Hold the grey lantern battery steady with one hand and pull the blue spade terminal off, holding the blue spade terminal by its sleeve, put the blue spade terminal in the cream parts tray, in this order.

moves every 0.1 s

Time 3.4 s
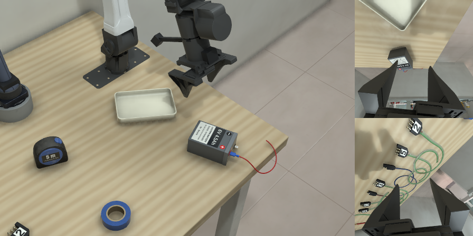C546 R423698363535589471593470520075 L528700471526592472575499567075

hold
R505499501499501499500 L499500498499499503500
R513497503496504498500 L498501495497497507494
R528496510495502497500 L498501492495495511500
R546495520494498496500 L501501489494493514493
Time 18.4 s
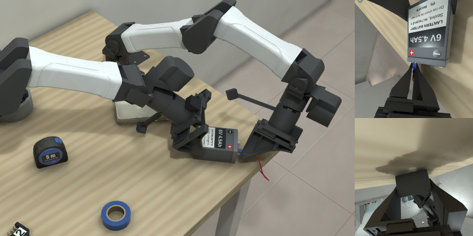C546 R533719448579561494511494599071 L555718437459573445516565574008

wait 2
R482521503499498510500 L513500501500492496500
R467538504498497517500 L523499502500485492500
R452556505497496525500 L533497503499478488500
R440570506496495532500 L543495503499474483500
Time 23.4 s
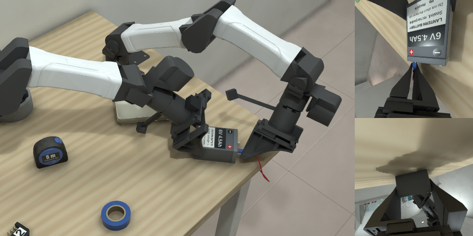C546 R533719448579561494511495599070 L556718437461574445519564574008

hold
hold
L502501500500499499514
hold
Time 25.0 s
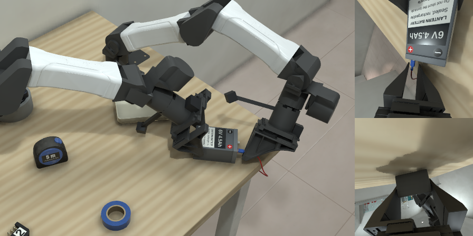C546 R533719448579561494511495599070 L557719438466576445510561578022

L504491503502492499500
L506490503502492498500
L506489503502492498500
L506489504502493498500
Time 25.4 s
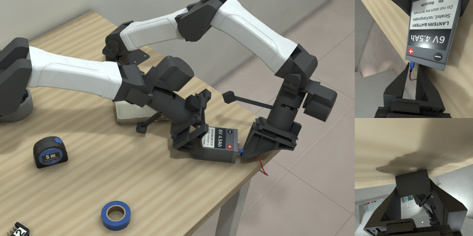C546 R533719448579561494511495599070 L557719438467577445505560580022

L505489504502493498500
L504490505502494498500
L503490505502494498500
hold
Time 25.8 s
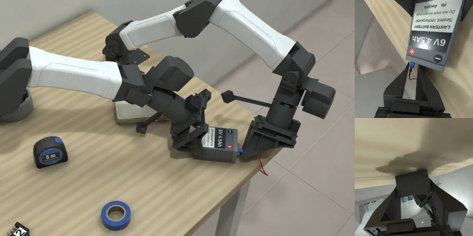C546 R533719448579561494511495599070 L556719438469577445501558581022

hold
hold
L505491504500498498500
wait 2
L501485502498500498500
L499479501496501499500
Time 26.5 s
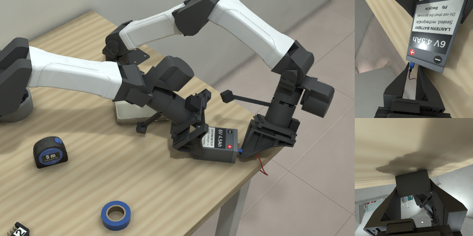C546 R533719448579561494511495599070 L556718439469578445499558582022

L498478501495501499500
hold
hold
hold
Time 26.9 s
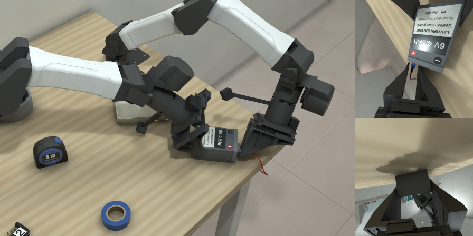C546 R533719448579561494511495599070 L555717439468577444499559581022

L499479501496501499500
L497477501495501499500
hold
L499478501
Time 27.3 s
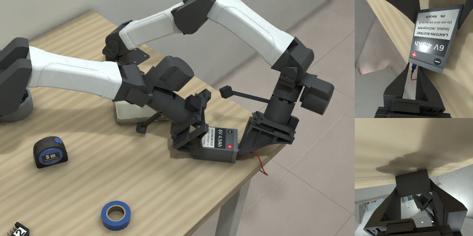C546 R533719448579561494511495599070 L555715439468576443500560580022

hold
hold
L500486502497500499478
hold
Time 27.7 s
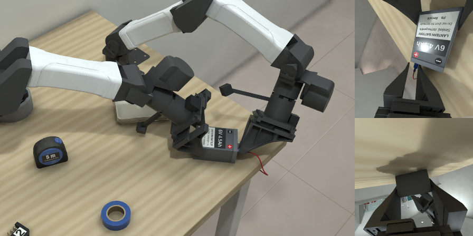C546 R533719447579561494511496599070 L555714439468576443501560580011

hold
hold
R496505507502498502500 L501492498498500499500
R487514509501497507500 L511494498498495496500
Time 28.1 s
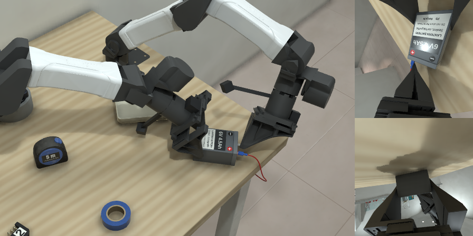C546 R532720446579561492512497599070 L555713440469575442500561579000

R477525511500496512500 L524496498497490492500
R467537513499494517500 L537499498496484488500
R457548515499493523500 L547499500496481485500
R446559517498492528500 L556498501495478482500
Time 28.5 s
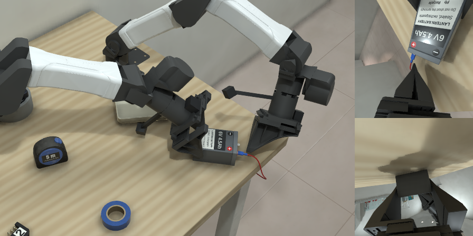C546 R532720447578562493512497599070 L560715439476576439496562578000

R437568518498491532500 L558496500494479481500
R436569518498492533500 L548495499496488481500
L534495497498499483500
L522494496501509484500
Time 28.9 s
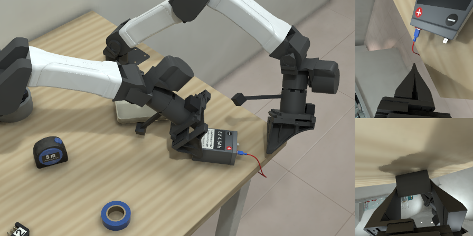C546 R531721447577563493510499599070 L572716440496575435495565576000

R438567517 L514496496503516485500
L508503498505520487500
L499515502507522491500
L490522503509523494500
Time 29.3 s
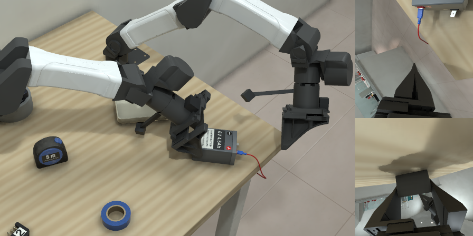C546 R531721447577563493510499599070 L578711438500575434515565575000

L488523504509522496500
L489516504507513499500
L491510505504502503500
L492505506501491507500
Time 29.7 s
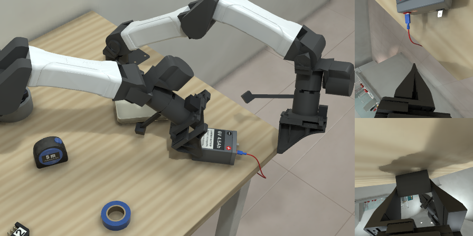C546 R531721447577563493510499599070 L576715438494579439528560574000

L495503505499484509500
L498495503497480509500
L507482499494478505500
L514473497491476503500
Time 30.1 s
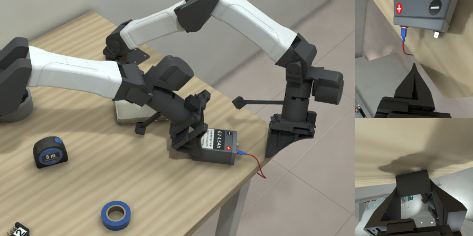C546 R531721447577563493510499599070 L572720441492579440507561579000

L515472496490478502500
L513478495493487499500
L510485494496499496500
L507490494499509492500
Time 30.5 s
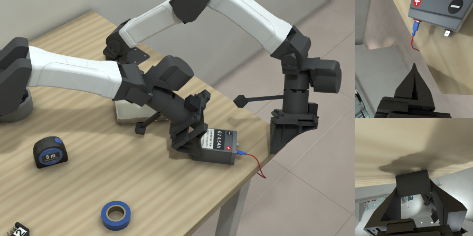C546 R531721447577563493510499599070 L574717440498577436497564577000

L504492495501516490500
L503499497503520490500
L496511499506522493500
L490520501508524495500
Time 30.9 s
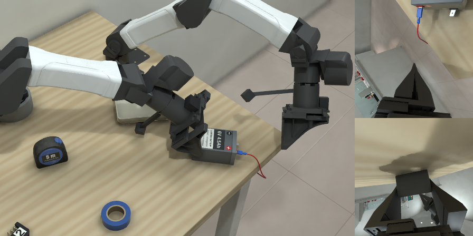C546 R531721447577563493510499599070 L578712438500576435518564575000

R441565516 L485522502509523497500
R451557514500494526500 L474518504508517505500
R461549512501495521500 L464513505506509513500
R464547512501495520500 L465510505505504514500
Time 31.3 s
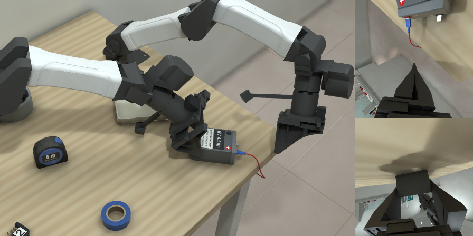C546 R531720447577563493511499599070 L574715438490580440528560575000

R464547512 L473508503504502512500
hold
hold
L488491502506497505510
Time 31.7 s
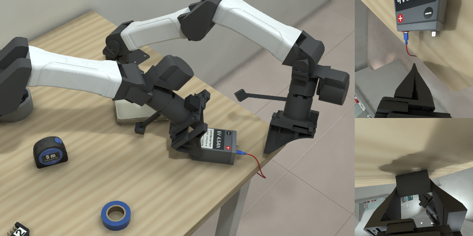C546 R531720447578563493511499599070 L569717439484581443524559577000

L483484505513493507513
L476479507518490510500
L473477507521489511510
L476482504520489510500
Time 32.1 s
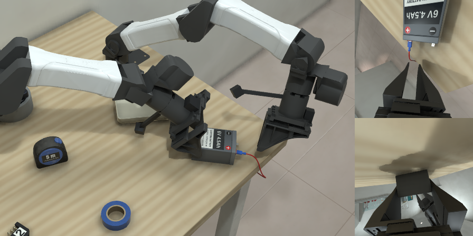C546 R531720447578563493511499599070 L564714440480586453514550585023

L481488501519489508508
L483487498515490505500
L483488496511492502500
L481496497
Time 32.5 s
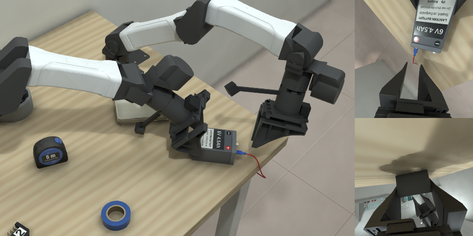C546 R531720447577563493511499599070 L560710439480590461505541591031

L483499498
L489495498
hold
L503490496499499495500
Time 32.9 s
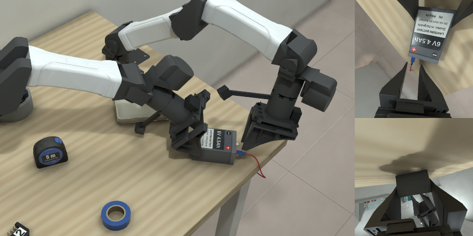C546 R531720447577563493511499599070 L555712440477591465502536593031

hold
hold
L504493490495500495500
L504495483490500495500
L501500481490501496500
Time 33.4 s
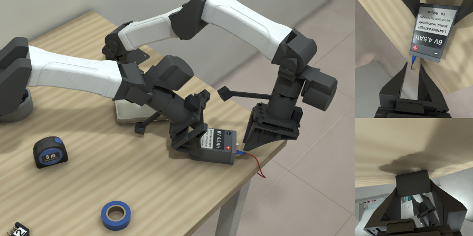C546 R531720447577563493511499599070 L556712439478591464503537593031

L495503482491501498500
L492503485493501499500
L490500489495501500500
L493495492
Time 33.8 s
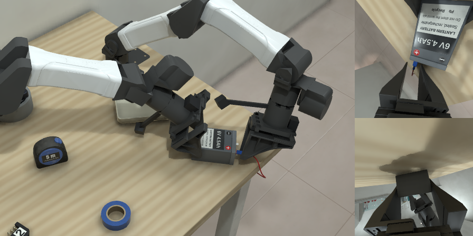C546 R531720447577563493511499599070 L554717436477589461503541591031

hold
hold
hold
L492486499498500501496
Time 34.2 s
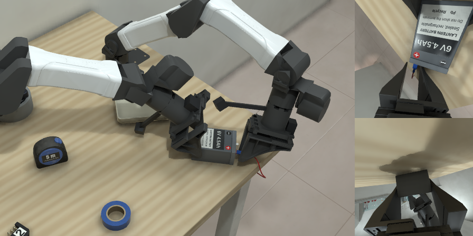C546 R531720447577563493511499599070 L554718436477589460503542591031

L486485503501500505490
L485486504
L487486503501500505479
hold
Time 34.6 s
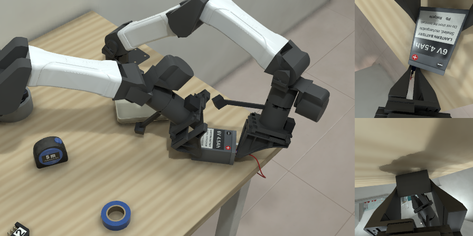C546 R531720447577563493511499599070 L552718437474589462502540592009

hold
hold
R462549512 L495487499499499501500
R456553513499494523500 L509490498499495497500
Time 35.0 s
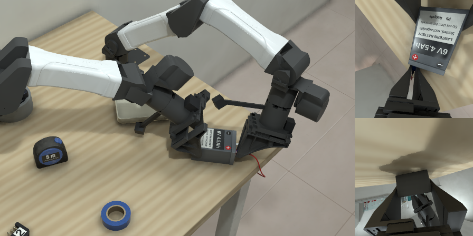C546 R531720447577563493511499599070 L552718437474589462502540592009

R449558514498493526500 L526492497499490492500
R443563515496492529500 L543494495498486487500
R437567516495492532500 L557497493497482483500
R436568516 L574499491496479477500
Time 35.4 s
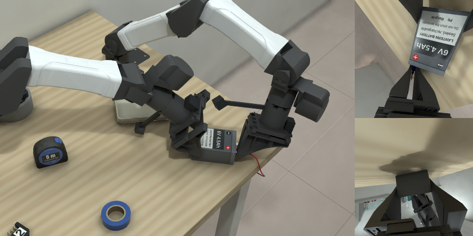C546 R531720448577563493510499599070 L553718437476589462498538592009

R437568516495492532500 L587501489494478472500
R437567515 L590502491492485468500
L589503493491494465500
L589504495490502461500
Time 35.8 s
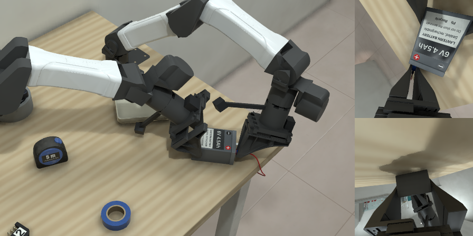C546 R531721448577564493510499599070 L554718438477590463492536593009

L588505498489509458500
L588506500489514456500
R437567515 L588507501489516455500
L588507500491507459500
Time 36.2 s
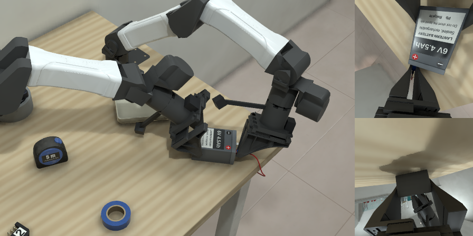C546 R531721448577563493510499600070 L554718438476589462505540591009

L588505497493496464500
L587504494494485468500
L587503491495478472500
L587502489496472475500
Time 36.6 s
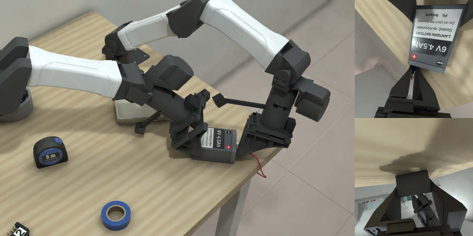C546 R531721448577563493509499600070 L554718438477589462506541591009

R439565513496493531500 L584501486496469477500
R449557511496494526500 L571501487495475480500
R459548509497495521500 L557501487495483482500
R461546509498495520500 L554501487493489481500
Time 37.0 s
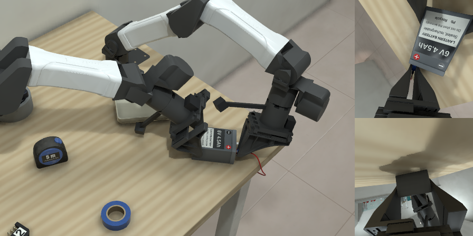C546 R531720448577563493510499600070 L554718438477591465492534594009

hold
L554502487492492480500
R460548510
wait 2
R452554512497494525500 L563502490490497474500
R444560513496493528500 L572502492489503468500
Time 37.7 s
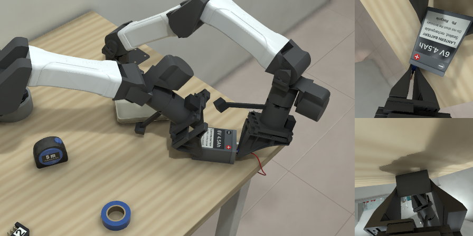C546 R531720448578563493510499600070 L554718438477591465491534594009

R435567515495493532500 L581502494488508462500
R428572516495492535500 L589503496487513456500
R427573516495492536500 L598503498487515451500
L605503500487514449500
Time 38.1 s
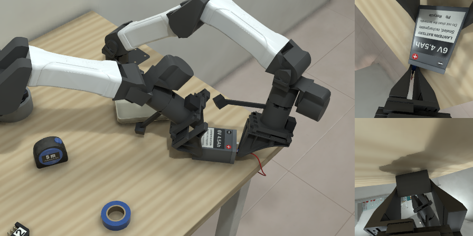C546 R531721448577563493509499600070 L555718438477590463502539592009

L606502498489504452500
L606501496491492457500
L605499493492481462500
L605498490493474466500
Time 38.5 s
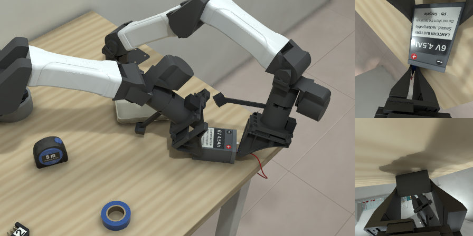C546 R531721448577563494509499600070 L555718438477589461508542591009

L605496488493467469500
L604495486493466470500
L604496487491475466500
L604497490489488460500
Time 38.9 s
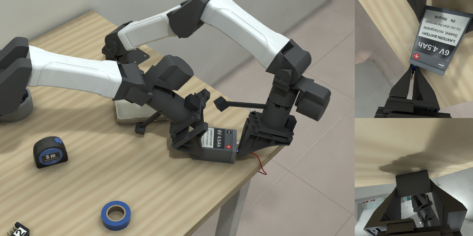C546 R531721448577563494509499600070 L555718438477591464492535593009

L604498492487500455500
L604500495487508451500
L604501498487514448500
L605502500487515448500
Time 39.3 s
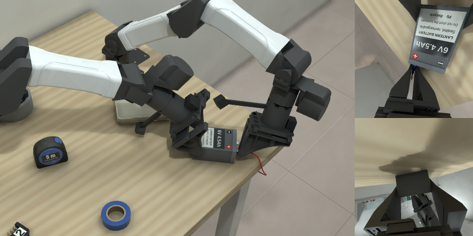C546 R531721448577563494509499600070 L555718438477590462503540592009

L605501498489505452500
L605500495491493457500
L604499493493482462500
L604498490493475466500
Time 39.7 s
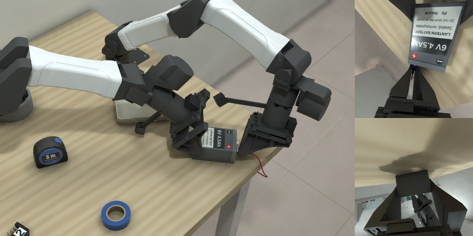C546 R531721448577563494509499600070 L555718438477589461507542591009

L603496487494468469500
R429571515495493535500 L601495485493465471500
R437565513496494531500 L590496484493471473500
R445559512496495528500 L576497484492479475500
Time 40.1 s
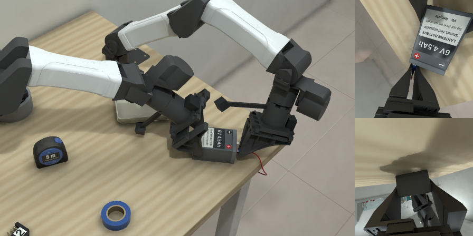C546 R531721448578563494509499600070 L556718438478591464490534593009

R454551511497495524500 L563499485492487478500
R461545510498496520500 L551501485492492480500
R463544510 L549501486491494481500
hold
L550502486
R461545511
R460546511 L551502486491495479500
R453552513497495524500 L557502488490498476500
R444558514496494528500 L563502489489502471500
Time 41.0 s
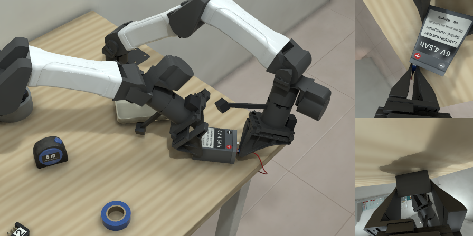C546 R532720448578562493509499600070 L555718438477591465488533594009

R435565516496493532500 L569503491488506467500
R428570517495492536500 L575504493488510463500
R427571517495492536500 L581504495488511459500
L587505497488512456500
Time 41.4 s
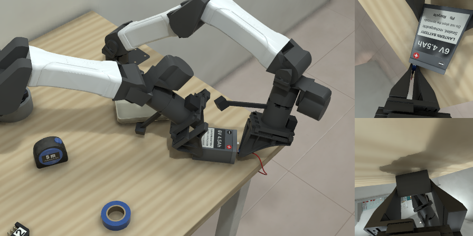C546 R531721448578563493509499600070 L555718438477590463498538593009

L594505499489512453500
L599505500490511451500
L600503498491501455500
L599502496493491460500
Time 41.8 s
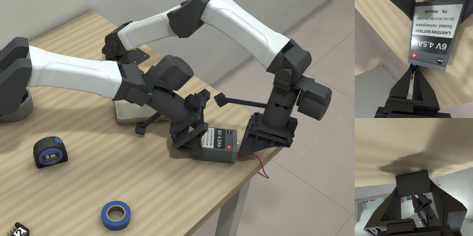C546 R531721448578563493509499600070 L556718438477589460509543590009

L599501494494481464500
L598500491495474468500
L598498489495468471500
L598497487494466472500
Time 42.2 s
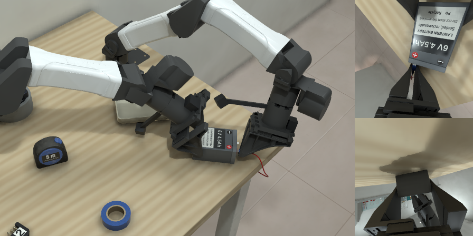C546 R531721448578563493509499600070 L556718438478589461501540592009

L598497488493476468500
L579496493493491469500
L540498499498507478500
L517505501501518483500
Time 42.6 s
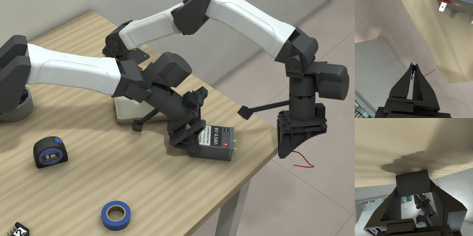C546 R529721450576564494508500600070 L578717437508589454496546589009

L509508506503523484500
R437569509 L505509508503525486500
R444563508496494529500 L493509505503521492500
R453556506497495525500 L479509503503516501500
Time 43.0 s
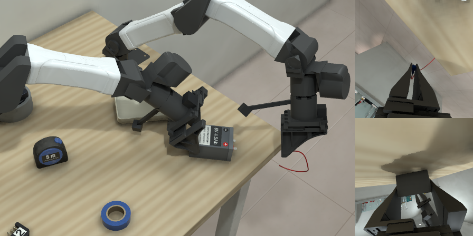C546 R529721450576565494509500600070 L580718438511588454520543588009

R462550505497496521500 L466509500504511509500
R469544504498496518500 L456508498504507515500
R470543504498496517500 L459506497503505515500
R470544504 L468505498
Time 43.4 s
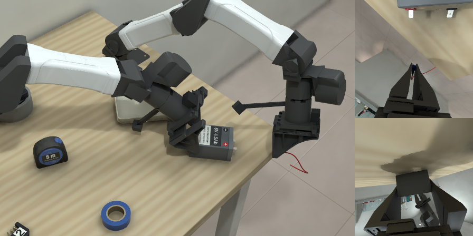C546 R530720450577564494509499600070 L573719438503590456524542587009

hold
hold
hold
hold
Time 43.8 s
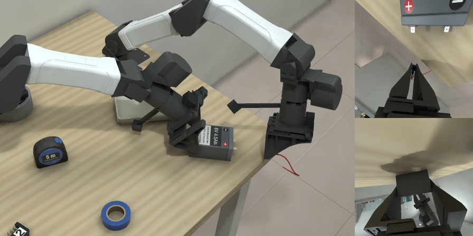C546 R530720450577564494509499600070 L569720438498590457523542587009

R469544505498496518500
hold
hold
hold
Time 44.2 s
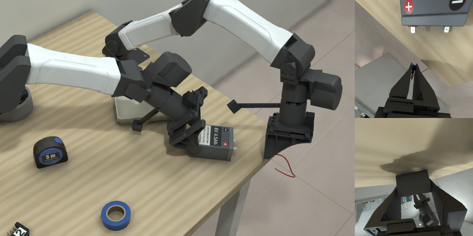C546 R530720450577564494509499600070 L569720438498590457523542587009

hold
hold
hold
hold
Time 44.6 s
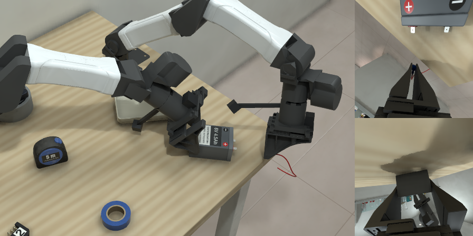C546 R530720450577564494509499600070 L569720438498590457523542587009

hold
R476533504498497514500 L490485503499504501500
R484522503499498510500 L487469505498508499500
R491510503499499506500 L482456507498511498500
